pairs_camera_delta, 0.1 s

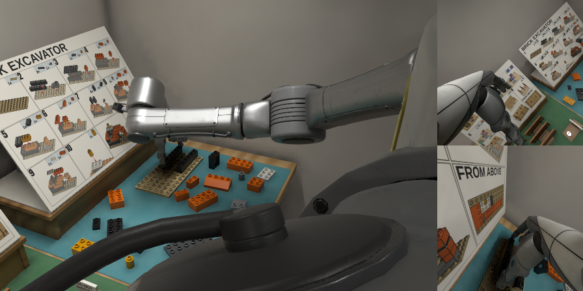R -129 15 1071, 1 86 50, 40 -46 79, 67, tips 9 -6 134, 15 105 136, 7 48 68, -11 46 60. L -340 -17 456, 1 87 50, 77 31 -55, 104, tips 9 10 133, 25 -112 135, 6 -113 135, -11 -113 131. Base. Camera 581, 0 -87 -50

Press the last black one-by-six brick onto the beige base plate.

R: position x=+0 y=-12 z=-7 grip=+5 thumb thumb_x=+0 thumb_y=-3 thumb_z=-1 index index_x=+1 index_y=+6 index_z=-1 middle middle_x=+0 middle_y=-1 middle_z=+5 ring ring_x=+0 ring_y=-2 ring_z=+5 | L: position x=+0 y=+0 z=+0 | base forward=+0 left=+0 turn_left=+0.0
